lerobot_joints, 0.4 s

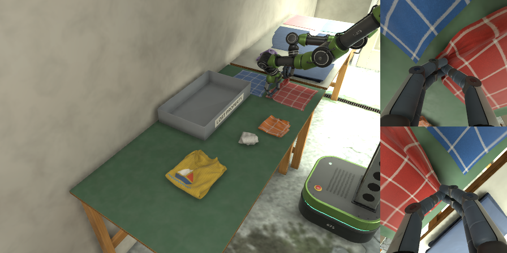R joints -9 20 67 29 -104 50, 559 -99 52, 16 0 -99, 75 -64 12, 0, tips 0 -5 145, 12 0 146, -12 3 147. L joints -9 31 43 28 -98 49, 576 96 17, 4 3 -100, -73 -68 -5, 0, tips 0 4 145, 12 -1 147, -12 -1 147. Torso joints 737. Base. Camera 31 1598 1004, 48 -61 -62, -80 -59 -4
{"right_j1.pos": -8.9, "right_j2.pos": 19.6, "right_j3.pos": 67.2, "right_j4.pos": 28.5, "right_j5.pos": -104.4, "right_j6.pos": 49.9, "right_grip.pos": 0, "right_thumb_x.pos": 0.0, "right_thumb_y.pos": -5.1, "right_thumb_z.pos": 144.8, "right_index_x.pos": 11.5, "right_index_y.pos": 0.5, "right_index_z.pos": 146.2, "right_middle_x.pos": -11.5, "right_middle_y.pos": 2.5, "right_middle_z.pos": 146.9, "left_j1.pos": -9.0, "left_j2.pos": 31.0, "left_j3.pos": 42.7, "left_j4.pos": 28.5, "left_j5.pos": -97.6, "left_j6.pos": 49.4, "left_grip.pos": 0, "left_thumb_x.pos": 0.0, "left_thumb_y.pos": 3.8, "left_thumb_z.pos": 144.9, "left_index_x.pos": 11.5, "left_index_y.pos": -1.2, "left_index_z.pos": 146.6, "left_middle_x.pos": -11.5, "left_middle_y.pos": -1.3, "left_middle_z.pos": 146.6, "t1.pos": 737.5, "forward.pos": 0.0, "left.pos": 0.0, "turn_left.pos": 0.0}

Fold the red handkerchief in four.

{"right_j1.pos": -8.9, "right_j2.pos": 19.7, "right_j3.pos": 67.1, "right_j4.pos": 28.5, "right_j5.pos": -104.4, "right_j6.pos": 49.9, "right_grip.pos": 0, "right_thumb_x.pos": 0.0, "right_thumb_y.pos": 7.1, "right_thumb_z.pos": 139.0, "right_index_x.pos": 11.5, "right_index_y.pos": -9.1, "right_index_z.pos": 141.6, "right_middle_x.pos": -11.5, "right_middle_y.pos": -9.4, "right_middle_z.pos": 141.7, "left_j1.pos": -9.6, "left_j2.pos": 30.0, "left_j3.pos": 43.9, "left_j4.pos": 28.7, "left_j5.pos": -97.6, "left_j6.pos": 50.0, "left_grip.pos": 0, "left_thumb_x.pos": 0.0, "left_thumb_y.pos": -7.9, "left_thumb_z.pos": 139.1, "left_index_x.pos": 11.5, "left_index_y.pos": 9.3, "left_index_z.pos": 141.7, "left_middle_x.pos": -11.5, "left_middle_y.pos": 9.1, "left_middle_z.pos": 141.6, "t1.pos": 737.3, "forward.pos": 0.0, "left.pos": -0.2, "turn_left.pos": 0.0}
